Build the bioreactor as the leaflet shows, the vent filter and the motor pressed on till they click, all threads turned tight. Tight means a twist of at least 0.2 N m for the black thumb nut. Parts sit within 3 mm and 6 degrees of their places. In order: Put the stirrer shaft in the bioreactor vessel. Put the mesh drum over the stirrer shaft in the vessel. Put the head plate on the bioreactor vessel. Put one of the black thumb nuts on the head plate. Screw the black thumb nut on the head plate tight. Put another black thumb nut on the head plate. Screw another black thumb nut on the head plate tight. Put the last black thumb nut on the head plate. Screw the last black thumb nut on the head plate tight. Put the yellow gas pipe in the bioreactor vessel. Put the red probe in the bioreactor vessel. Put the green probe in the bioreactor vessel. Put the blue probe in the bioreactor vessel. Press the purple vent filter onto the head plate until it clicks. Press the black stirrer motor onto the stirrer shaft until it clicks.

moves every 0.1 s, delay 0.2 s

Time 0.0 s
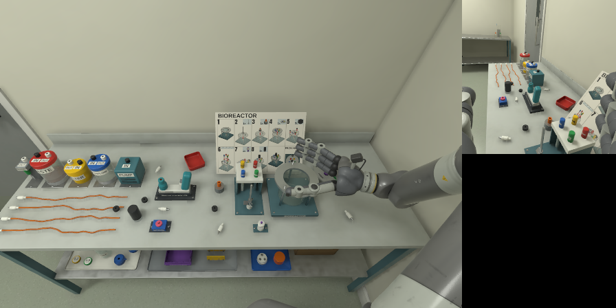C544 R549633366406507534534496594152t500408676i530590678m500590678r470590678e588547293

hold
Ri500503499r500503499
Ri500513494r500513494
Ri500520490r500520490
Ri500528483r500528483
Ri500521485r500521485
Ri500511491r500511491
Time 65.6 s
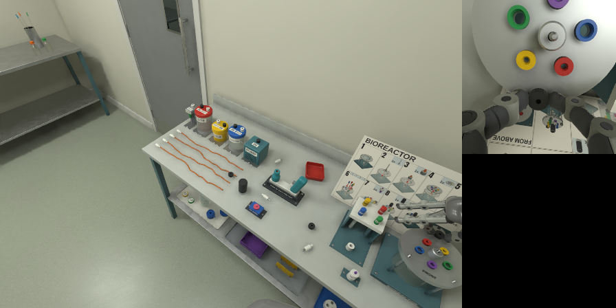C544 R668677335500600500427500569023t500475676i530625657m500521679r470625657e614558269

R500500501500551500500t500508497m500489497
R499500500500552500500
R500499500500552500500e493496510
R500499500500553500500t500501499m500497499
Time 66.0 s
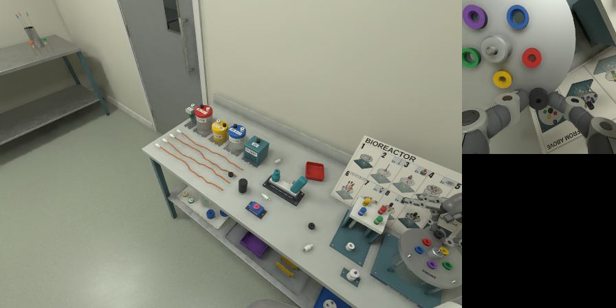C544 R668677335500600500489500599021t500476677i530625657m500520679r470625657e611556273

R500499500500554500500t500502498m500496498
R500500500499553500500t500503497m500494497
R500500500499553500500t500505496m500491496
R500499500500553499500t500507496m500490495e492497510
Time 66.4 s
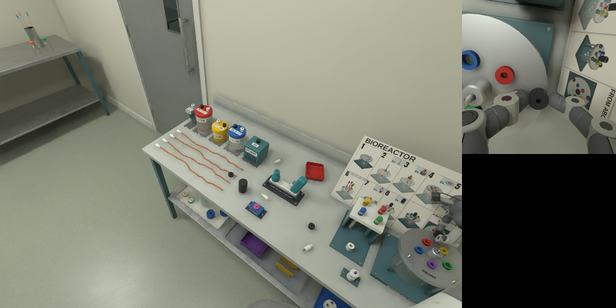C544 R668677335500600500566500576022t500475677i530625657m500521679r470625657e608555279

R499498500500553499500t500508497m500488496
R499498500500553500500
R499498500500553500500
R500498500500553500500
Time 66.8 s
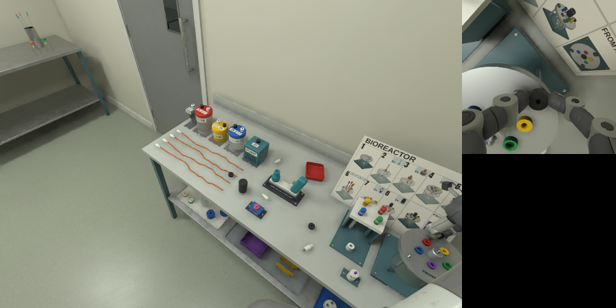C544 R668678335500600500600500503021t500476675i530625657m500520678r470625657e604554284

R499498500500553500500
R499499500500554499500
R499499500500554499500e490500511
R499498500500553500500
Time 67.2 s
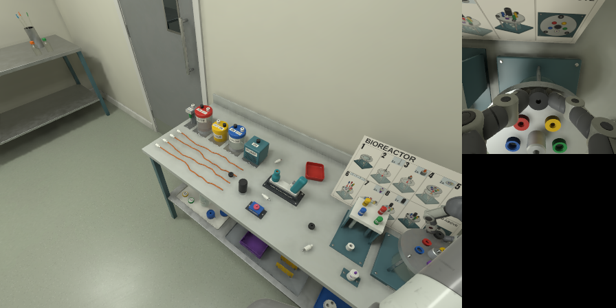C544 R668678335499600500570500428021t500476675i530625657m500520678r470625657e599554291

R499498500500554500500
R499499500500555500500
R499498500500556500500
R500498500500556500500
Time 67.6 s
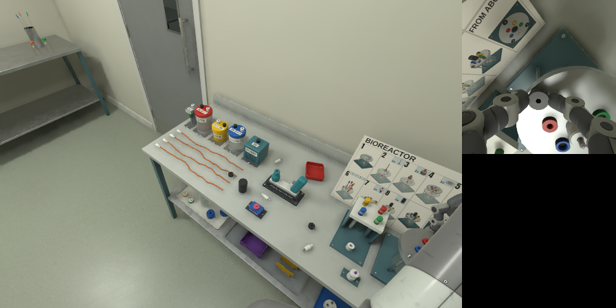C544 R668677335500600500493500400021t500476675i530625657m500520678r470625657e595554297

R499499501500556500500t500502502m500497500e490504515
R499498501499551500500t500503502m500496499
R500499500499538500500t500505502m500494499
R500500500500527500500t500507500m500491498
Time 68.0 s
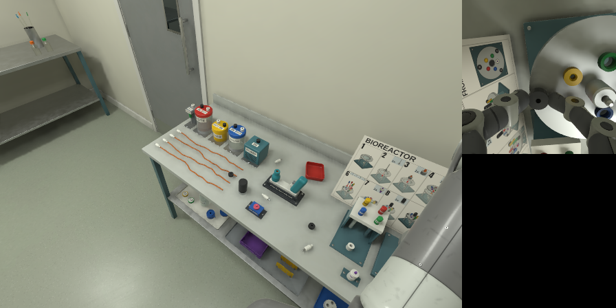C544 R668678335500600500419500442022t500476676i530625657m500521678r470625657e590556304

R500500499500523500500t500509498m500490497
R499501499500522500500t500509496m500488496e487510520
R499501499500519500500e482517529
R499501500499510500500
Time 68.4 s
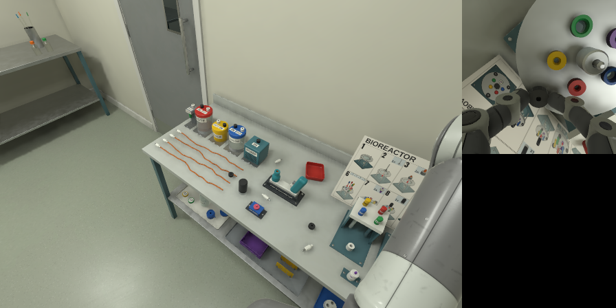C544 R668677335500600500401500488021t500476678i530625657m500520679r470625657e587558309

Rt500502497m500497499
R499500499500500500500t500503496m500497498
Rt500504495m500495497
Rt500504497m500496498
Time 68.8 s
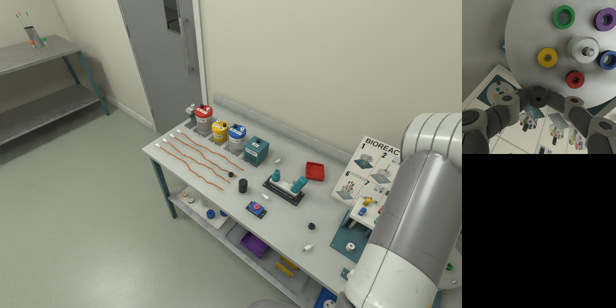C544 R668677335500600500400500506021t500476677i530625657m500520679r470625657e583563316

R500498499t500502501m500500501e497502504
R500497499500494500500t500500502m500502501e495504506
R500498500500479500500t500498502m500503501
R500499500500466500500t500497501m500504500
